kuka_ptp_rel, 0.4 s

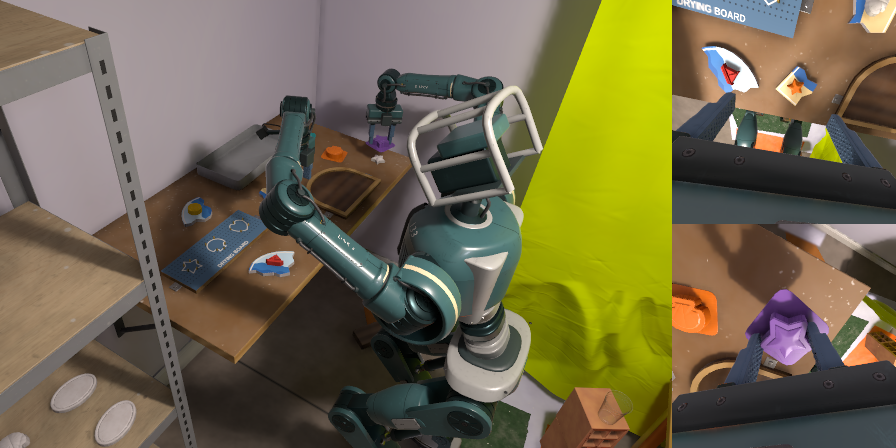R joints -27 124 17 84 -58 80 -123, 447 -477 923, 1 0 -100, -80 -60 -1, 52. L joints 122 13 -98 75 -59 98 -117, 461 21 1022, 0 0 -100, 0 -100 0, 110. Torso joints 244. Base. Camera -103 895 1765, 34 -69 -64, -86 -50 7

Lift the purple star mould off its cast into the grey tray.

R: PTP_REL {A1 0.20, A2 0.16, A3 0.11, A4 -0.13, A5 0.15, A6 0.35, A7 -0.01}
R: GRIP(49.0)
